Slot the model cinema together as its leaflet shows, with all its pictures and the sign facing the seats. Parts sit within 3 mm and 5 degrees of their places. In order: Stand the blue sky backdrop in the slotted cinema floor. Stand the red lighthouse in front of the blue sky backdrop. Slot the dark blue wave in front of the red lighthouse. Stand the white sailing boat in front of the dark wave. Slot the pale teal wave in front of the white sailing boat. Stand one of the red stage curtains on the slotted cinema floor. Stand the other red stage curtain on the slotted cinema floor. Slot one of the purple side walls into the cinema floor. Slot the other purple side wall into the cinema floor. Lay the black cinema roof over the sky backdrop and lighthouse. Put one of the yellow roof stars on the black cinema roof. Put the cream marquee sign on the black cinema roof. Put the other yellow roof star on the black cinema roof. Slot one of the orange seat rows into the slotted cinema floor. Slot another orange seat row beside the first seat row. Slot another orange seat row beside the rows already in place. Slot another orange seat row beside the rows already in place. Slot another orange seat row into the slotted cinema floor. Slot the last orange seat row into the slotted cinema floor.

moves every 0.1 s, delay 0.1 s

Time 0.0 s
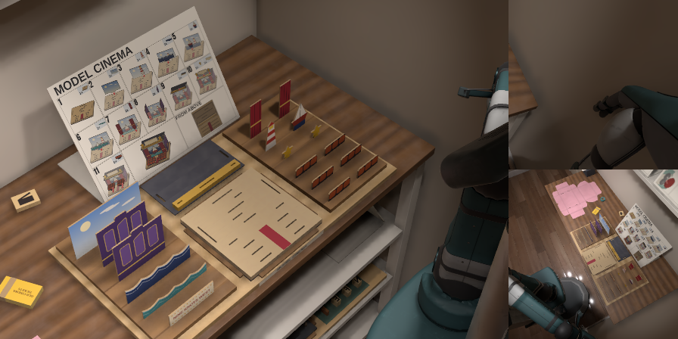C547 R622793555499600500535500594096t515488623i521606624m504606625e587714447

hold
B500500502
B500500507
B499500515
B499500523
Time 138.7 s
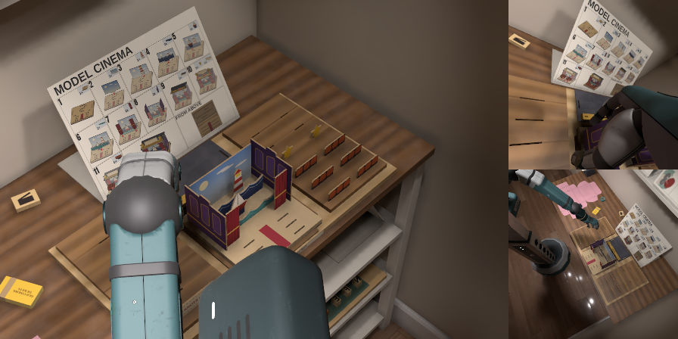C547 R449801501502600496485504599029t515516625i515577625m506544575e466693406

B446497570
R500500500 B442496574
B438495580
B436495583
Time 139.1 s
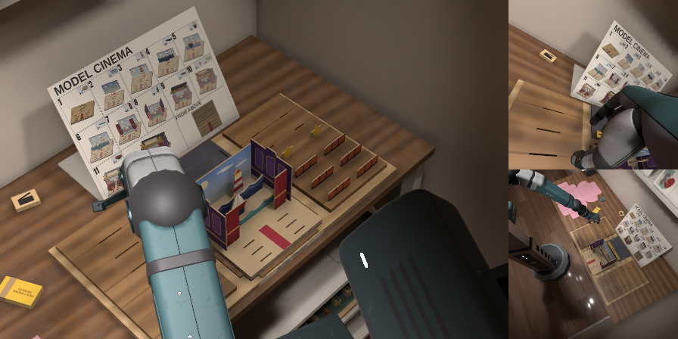C547 R437801499502600497467504594029t515516625i515577625m506544575e471693408

B436495581
B437495580
B438495578
B442496573
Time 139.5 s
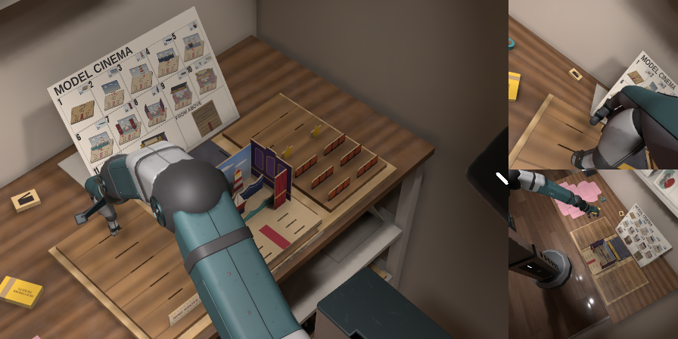C547 R423801492503600497443504582029t515516625i515577625m506544575e480693414

B447496567
B453497560
B460498550
R500500500 B468498539
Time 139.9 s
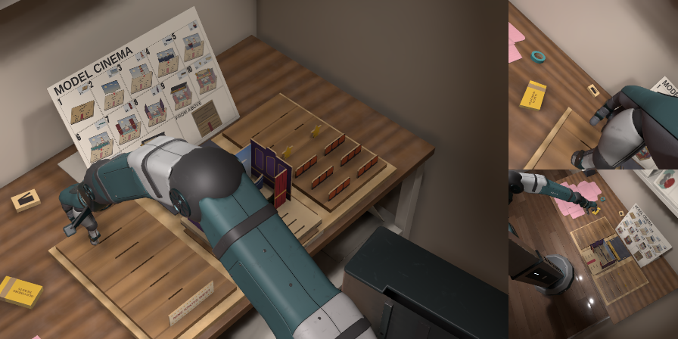C547 R415801487503600498431504572029t515516625i515577625m506544575e483693418

R500500500 B477499530
B485499519
R500500500
B493499499
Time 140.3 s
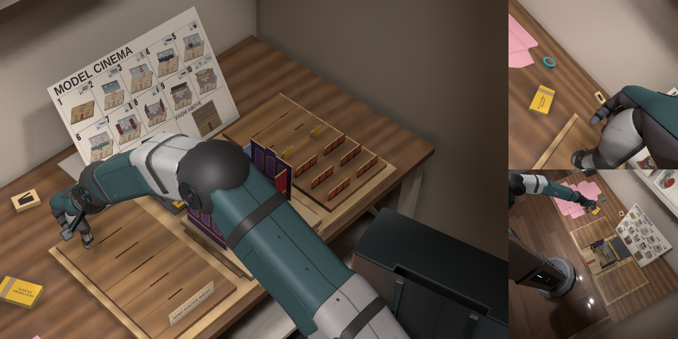C547 R413801484504600498425504567029t515516625i515577625m506544575e486693422

B484499492
R501500501 B471500485
B460500476
B450501471
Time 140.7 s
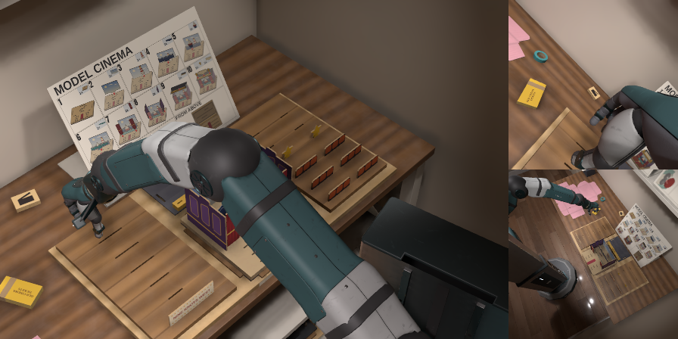C547 R422802498504600498428504569029t515516625i515577625m506544575e493693433

R500500500 B442501467
B436502463
B432502462
B430503461
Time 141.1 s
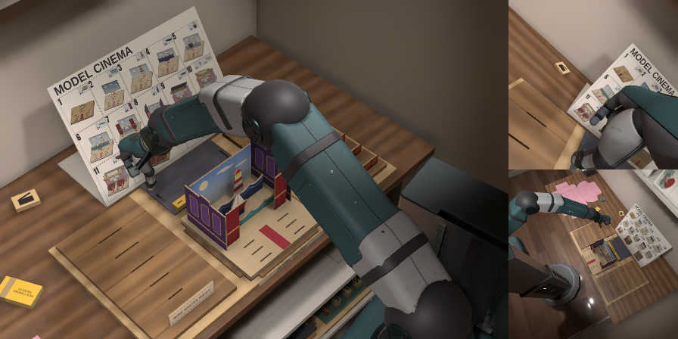C547 R443802526504600498433504574029t515516625i515577625m506544575e506694452

B431503462
B434503464
B439502468
B446502471
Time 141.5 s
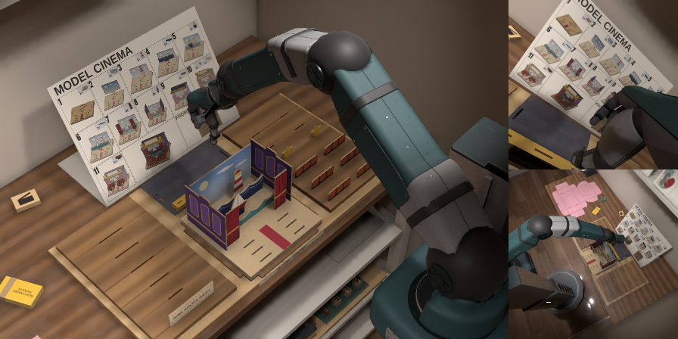C547 R478802563503600497442504582029t515516625i515577625m506544575e535694485

B454502476
B464501481
R499499498 B475501489
B488501495
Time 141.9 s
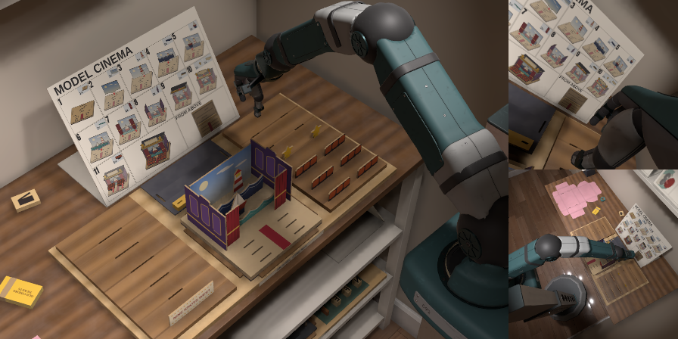C547 R496802579503600497447504585029t515516625i515577625m506544575e547694497

hold
hold
R494504494500499500500 B500500500
R488510490500497500500
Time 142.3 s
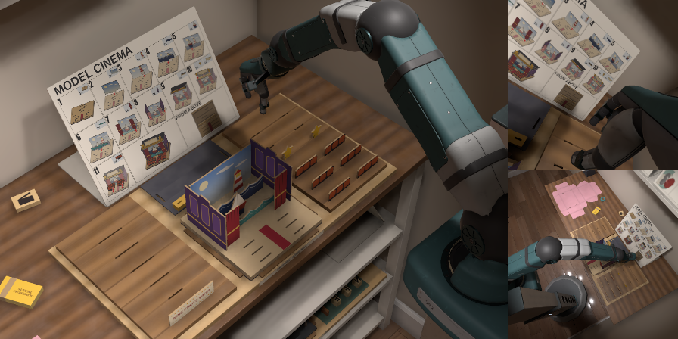C547 R497801580503600497447504585029t515516625i515577625m506544575e550693499

R479517482500495500500
R471522476500494500500
R467524472500493500500
R467525472500492500500
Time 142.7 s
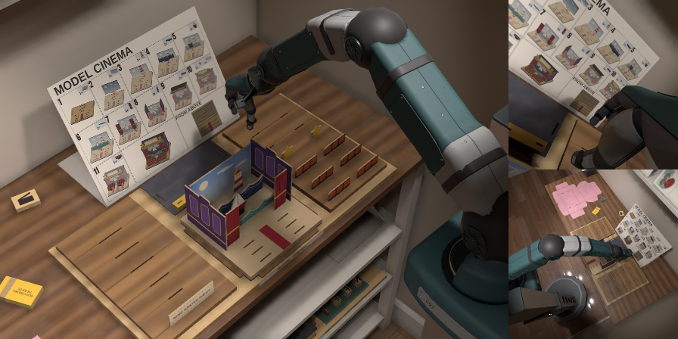C547 R486810570504600497440504580029t515516625i515577625m506544575e543698498

R466525472500492500500
R466526470500493500500
R467525471500493500500
R471524474500493500500
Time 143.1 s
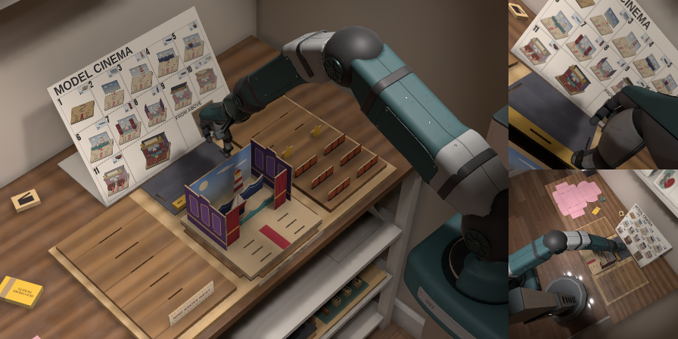C547 R474820560504600498433504574029t515516625i515577625m506544575e537703496

R481523482
R490520489500498501500
R496512495
hold
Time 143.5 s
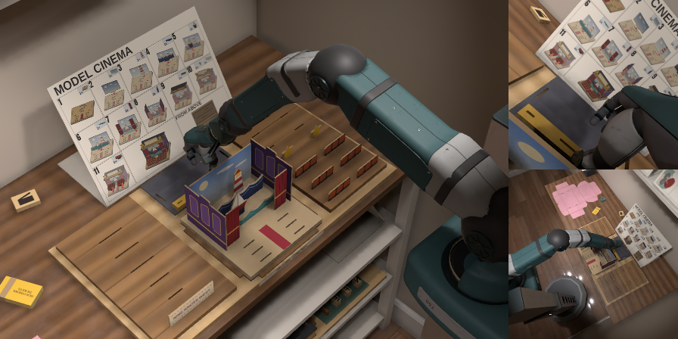C547 R468829554504600498429504570029t515516625i515577625m506544575e531711494

hold
hold
R501506500
R501513500
R501518500
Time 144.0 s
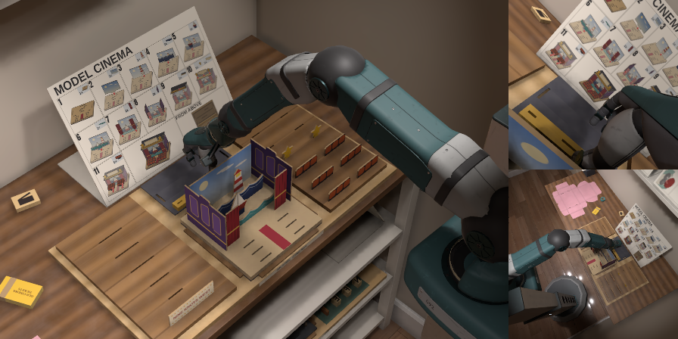C547 R468829554504600498429504570029t515516625i515577625m506544575e531712494

R501517501
R501513501
R501509500501500500500t500506500i500495500
R500505500501499501500
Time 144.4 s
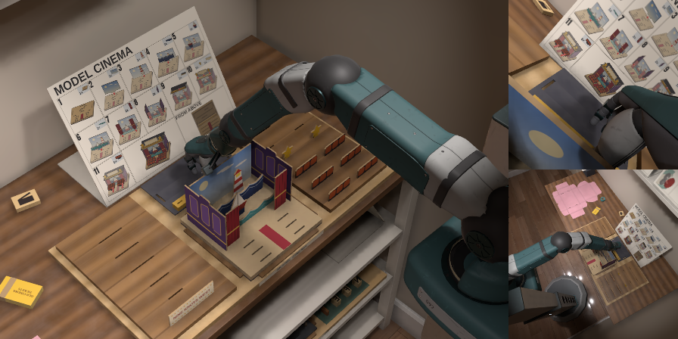C547 R468836554504600498429504570029t515516625i515577625m506544575e530717495

R499501500502500502500i500495500
R499499501502500502500t500500499i500495500
R499500501503500502500t500499500i500495500
R499501501503500502500i500495500
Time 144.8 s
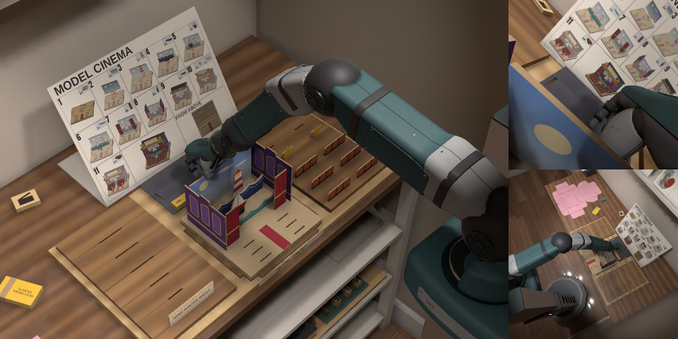C547 R468837554502600501429501570022t515520624i515571625m506544575e530718495

R499501500502500502500i500495500
R499501500502500502500i500495500
R500501500i500495500
Ri500495500
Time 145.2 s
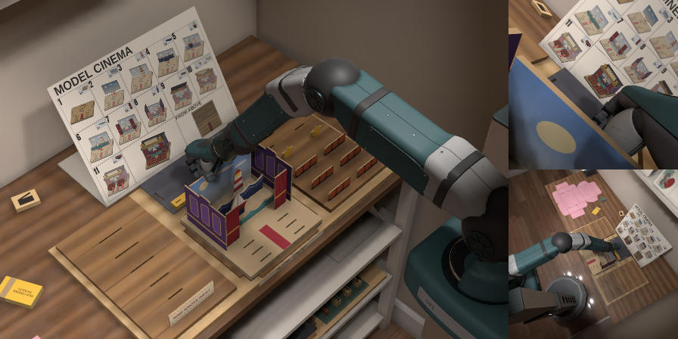C547 R467838555499600504428497570021t515519625i516566626m506544575e530718495

Ri500495500
R500501500i500494500
Ri500494500
Ri501494500
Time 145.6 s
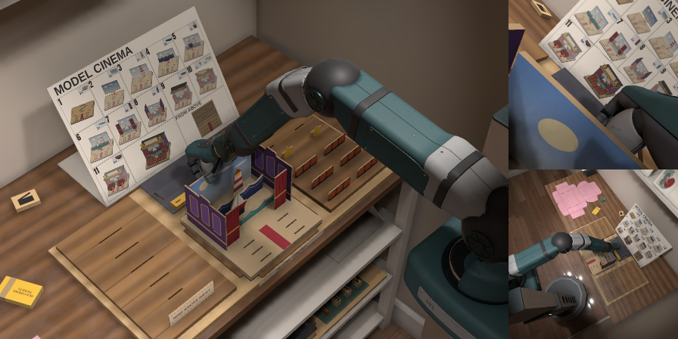C547 R467838555499600504428496570018t515519625i516560626m506544575e530719495

R500500500i501494500
Rt500504499
Rt500508499i501495498m500500499
Rt500512498i501492496m500500497
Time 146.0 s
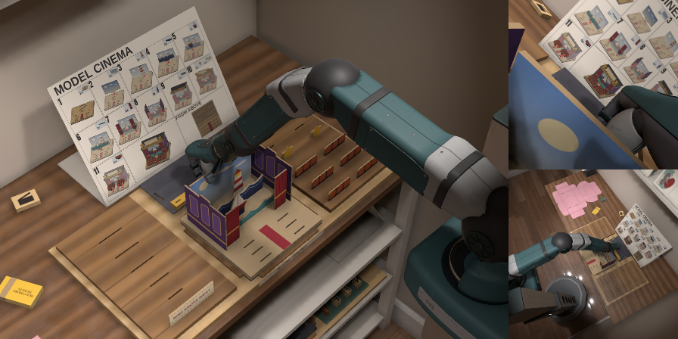C547 R467838555499600504428496570013t515520624i517553626m506544575e530719495

Rt501512498i502491496
Rm500500497
Rt501512498i502489496m500500497
Rm500500497
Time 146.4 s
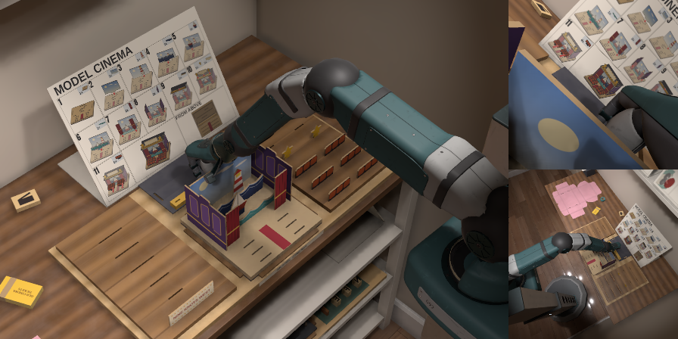C547 R467838555499600504428496570010t515523624i517553625m506544571e530719495

R500499500i501490496m500500497
R500497500
R500493500t501511498m500500497
R500488500
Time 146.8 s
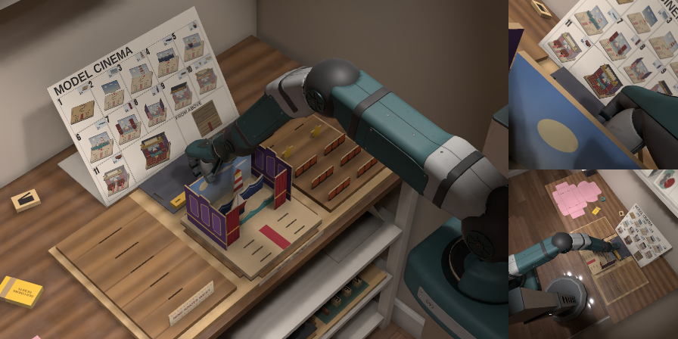C547 R467837555499600504428496570010t515524624i517554625m506544568e530718495

R500482500m500500497
R500472500
R500462500m500500497
R500454500
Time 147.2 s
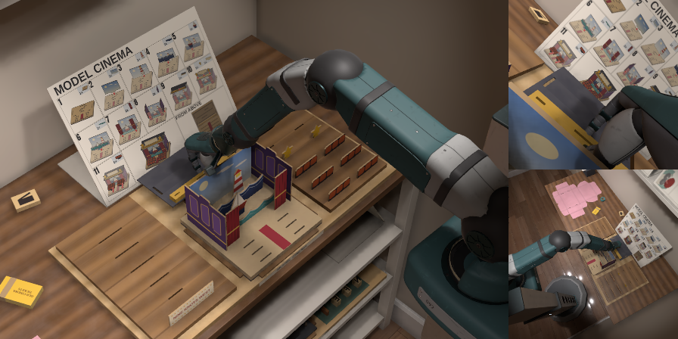C547 R467828555499600504428496570010t515524624i517554625m506544565e532709493

R500451500
R500453500
R500459500
R500468500
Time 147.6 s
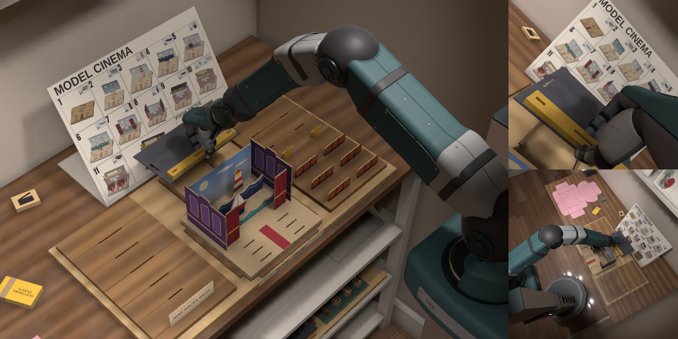C547 R467809555499600504428496570010t515524624i517554625m506544563e535695489

R500478500
R500489499
R500496500
hold
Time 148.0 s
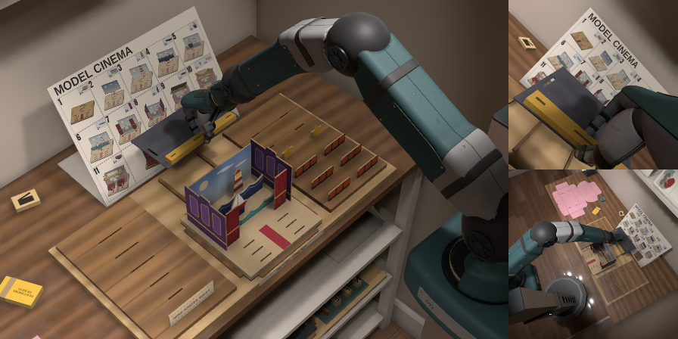C547 R467802555499600504428496570010t515524624i517554625m506544563e537691488

hold
hold
R507500492
R516500484
R527499474500501501500
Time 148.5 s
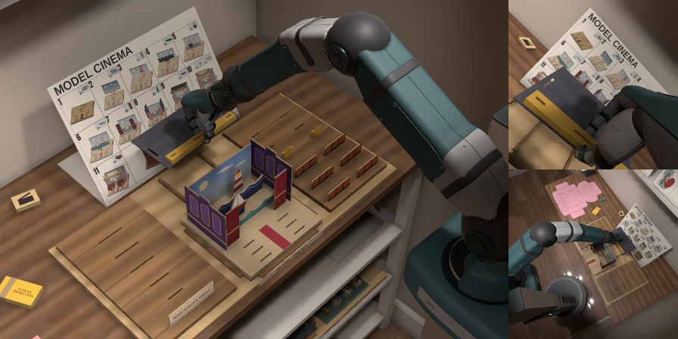C547 R468802554499600504428497570010t515524624i517554625m506544563e537690488

R535500466
R538500462500501501500
R539500462
R537501463500501500500
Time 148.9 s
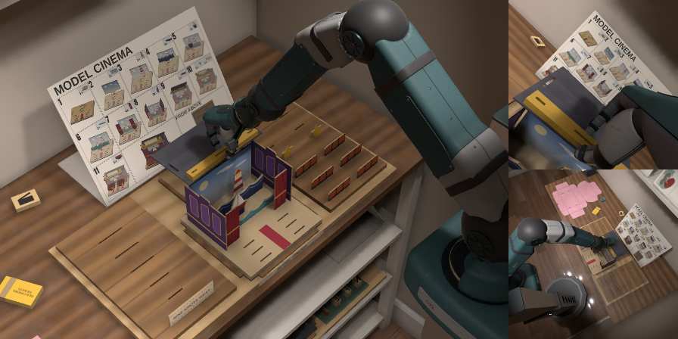C547 R483802539497600505430495571010t515524624i517554625m506544563e544678482

R534502466
R524505476499501500500
R514508486t502511498m500501500
R506508494
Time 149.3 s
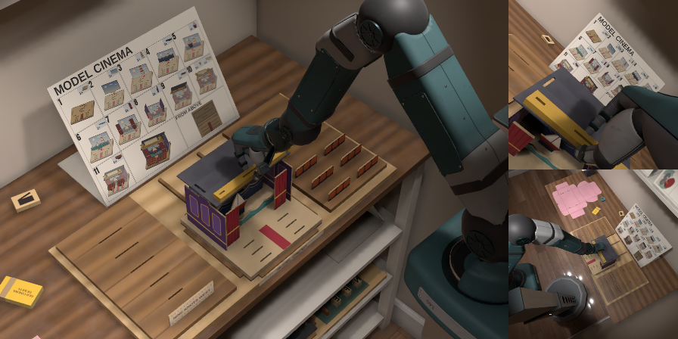C547 R495803528497600505430494571010t515524624i517554625m506544563e547673479

R502506498
hold
hold
hold
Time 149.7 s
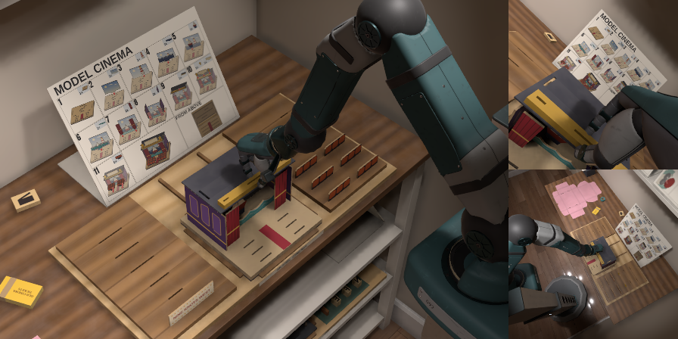C547 R496805526497600504430495572010t515524624i517554625m506545563e546674480

R499501501501499500500
R499502501
R499503500501499500500
R500503500
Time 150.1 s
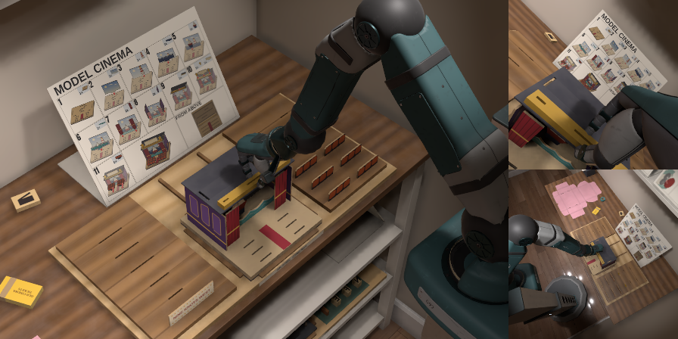C547 R496806527497600505430494571010t515524624i517554625m506545563e545675480

R500503500
R500503500
R500502500
R500501500
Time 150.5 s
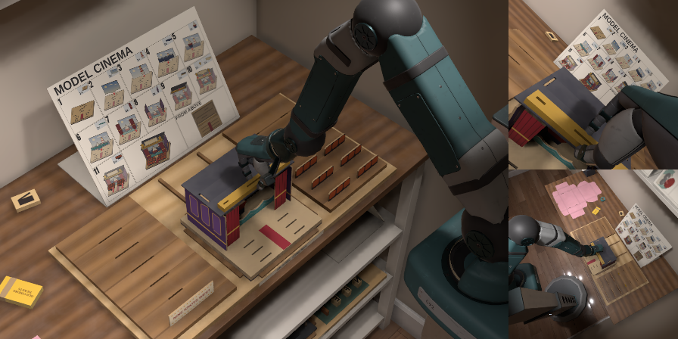C547 R496807527497600505430494571010t515524624i517553625m506545563e545676481

hold
hold
R500501500
R501502500
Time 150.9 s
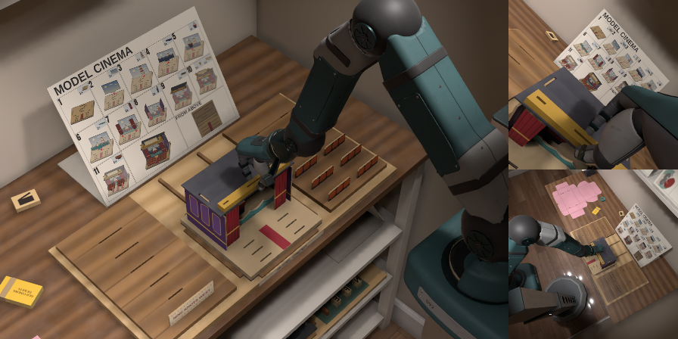C547 R496808527497600505430494571010t515524624i517554625m506545563e545676481

R501503500499500499500
R500502500
hold
R500500499t502511498i501491497
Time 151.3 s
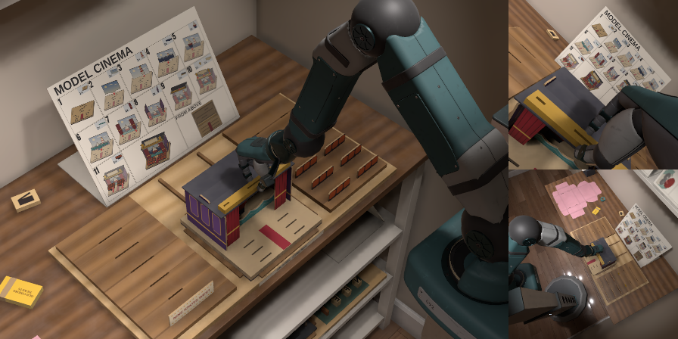C547 R496809527498600504430496571010t515524624i517554625m506545563e544677481

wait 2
Rt502508499i501492498
Rt501502499i501497499
Rt500499500i500501500
Rt500497500i500503500
Rt500495500i499505500
Rt500493500i499517499m500498503
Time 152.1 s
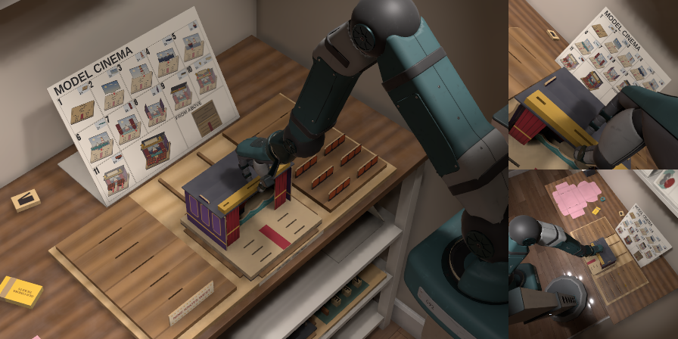C547 R496809526498600504430495571013t515522624i516555626m506545563e544677481

Rt500497500i499518498m500498505
Rt500503500i499517498m500499507
R500499500t500507500i499504500m500500506
R500492500i500497501m500501506
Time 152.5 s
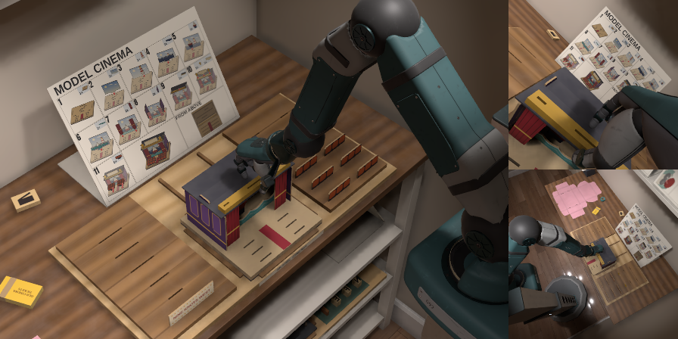C547 R496809526498600504430496571024t515518624i515573624m506543568e544677481

R500484501t500507500i500497501
R501480503t500501500i501489501
R503483507501500500500t500502500i500499500
R508491518503500498500t500506499i500494499m500500499
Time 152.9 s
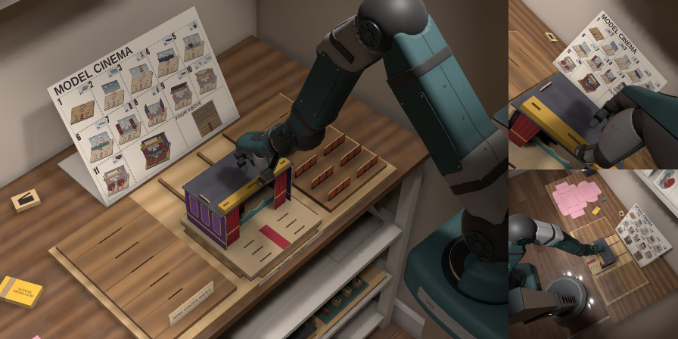C547 R496803527498600505430495571015t515525624i515568626m506544574e548672478

R513499531504500497500t500504500i500495500m500500501
R517504542505500496500t500504500i500496500
R520506548506500495500t500503500i500496500
R521509550507500495500i500497499
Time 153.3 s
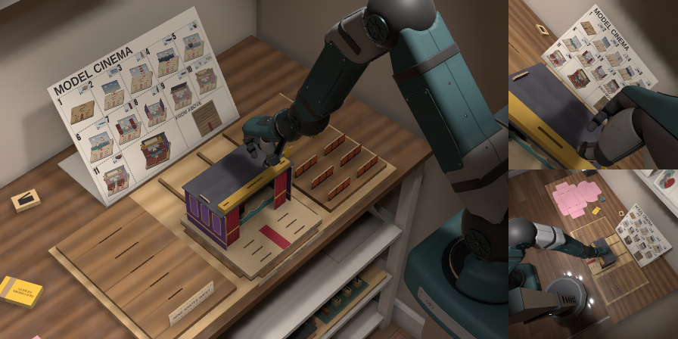C547 R501802538502600510430494571009t515529624i515563626m506544574e550674483

R520513548506500495500t500506498i501494498m500500498
R519523544506500496500t500501500i500499500m499500500
R517532540506499496500t500503499i500497499m500500499
R517538538505499496500t501505499i501495499m500500497
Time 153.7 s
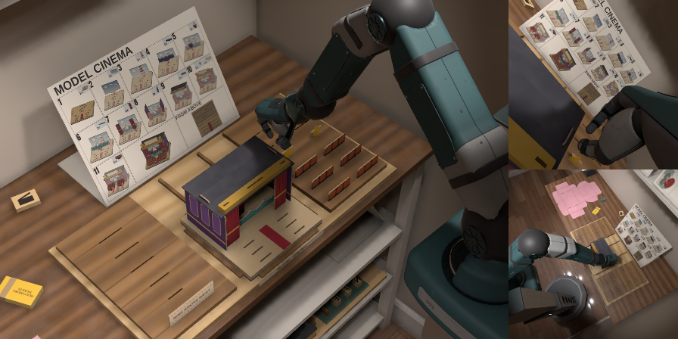C547 R509808558508598518429493570002t515534623i516559624m506544573e552682493

R516537536505499496500t500497501i500503501m500500501
R512531528504499497500t500500501i500501500m500500501
R508523518503499498500t499496501i499505501
R505513509i499502501m500500501
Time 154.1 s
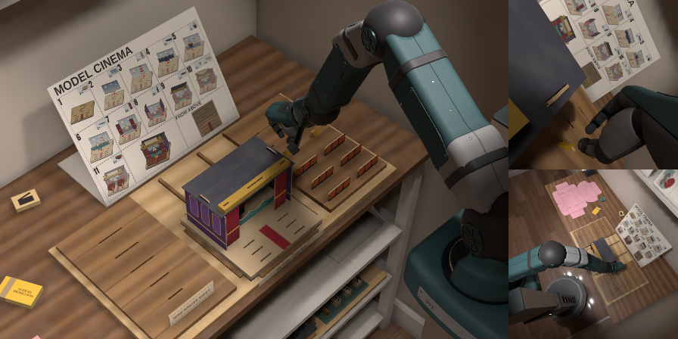C547 R514822573514596524428493569003t516533624i516559625m506544574e552697503

hold
R500500500500500500500
hold
hold
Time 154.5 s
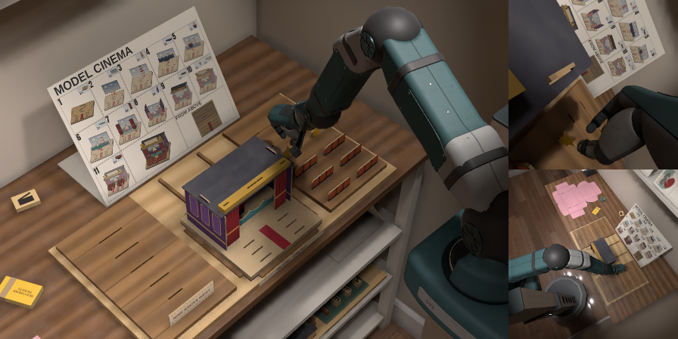C547 R516825575515596525427493568006t515532624i515562626m506544574e552700505

R500506500
R500513500
R500518500
R499518500t500504500i501494500
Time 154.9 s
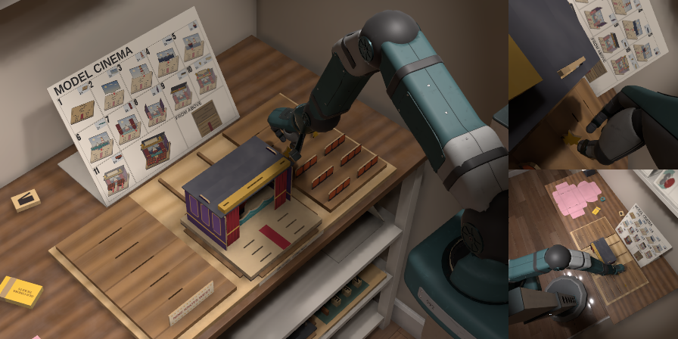C547 R516829575515596525427493568006t515532624i515562626m506544574e552703505

R500515499
R500509499i501494500
R500504500t500504500i501494499
R500501500i501494499
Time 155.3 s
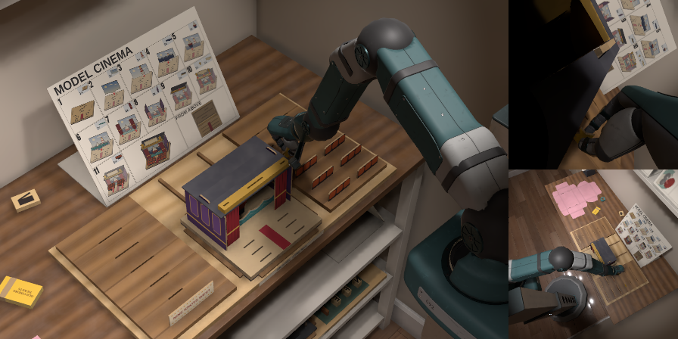C547 R516834575515596525427493568000t515536624i516555626m506544574e551708507

Rt500503500
Rt500500499i500499500
Rt500504499i500496499m500500499
Rt501508497i501492497m500500497
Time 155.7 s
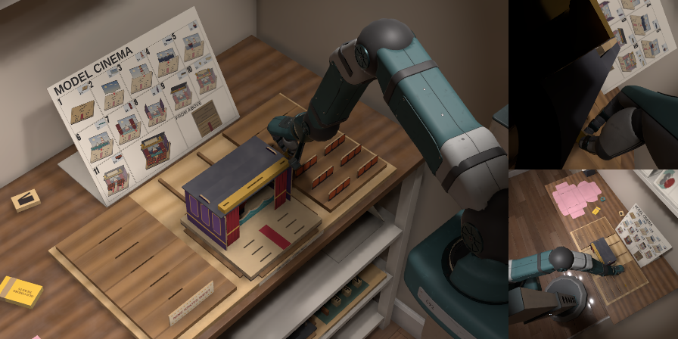C547 R516834575515596525427493568000t515537624i517553626m506544574e551708507

R500499500
R500492500t501508498i502492497m500500497
R500484499m500500497
R503477496i501493497m500500497
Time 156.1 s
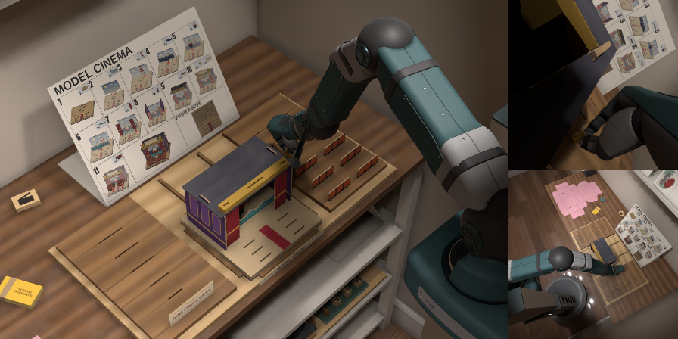C547 R515832575515596525427493568000t515538624i517552625m506544571e551707507

R507473492m500500497
R512467486500501500500m500500497
R516462480
R519458477500501500500m500500497
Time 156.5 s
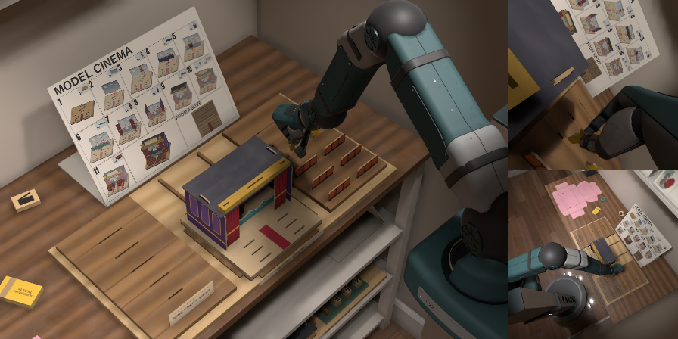C547 R519820571515596525428493569000t515539624i517552625m506544567e554696503

R519458476
R519459477499501500500i501493498m500500497
R519461478499502500500
R516468483
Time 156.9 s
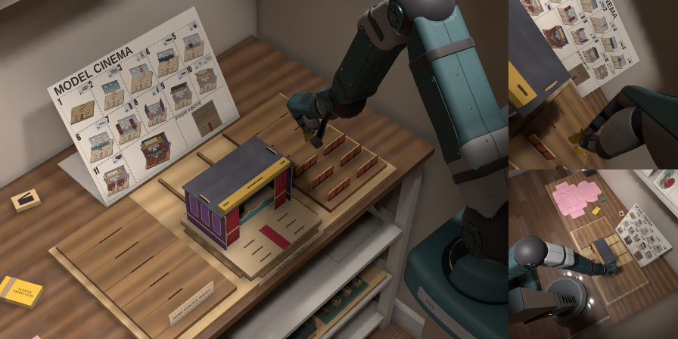C547 R527801560515596525429492570000t515539624i517552625m506544564e561675491

R511478488t501506498m500501499
R506489494
hold
hold
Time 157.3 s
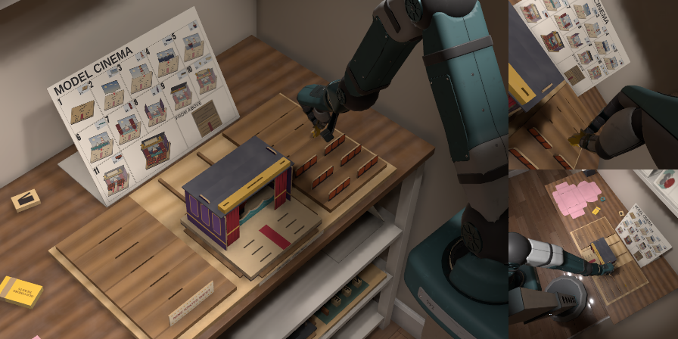C547 R530795556515596525430493571000t515538624i517552625m506545563e564669486

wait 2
B501500500
B509500500
R500499500500500500500 B524500500
R498499499 B540500500
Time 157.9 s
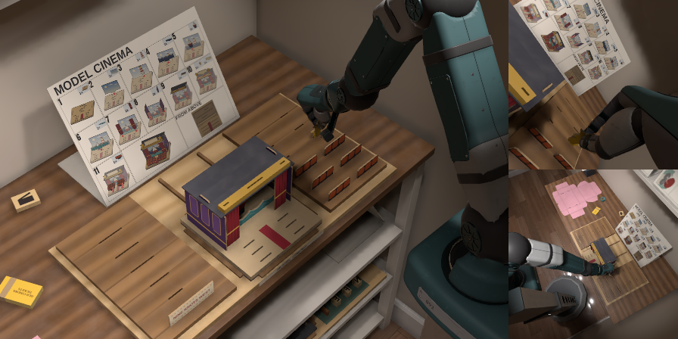C547 R530795556515596525430493571000t515538624i517552625m506545563e563669485

B550500500
B553500500
B549500500
B539500500
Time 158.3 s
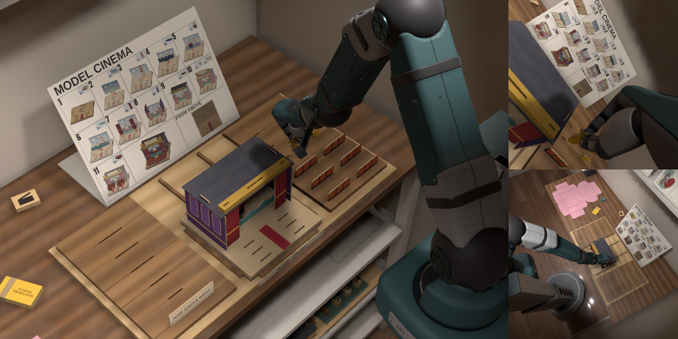C547 R515795543515596525430493571000t515538624i517552625m506545563e549669473

B523500500
hold
hold
hold
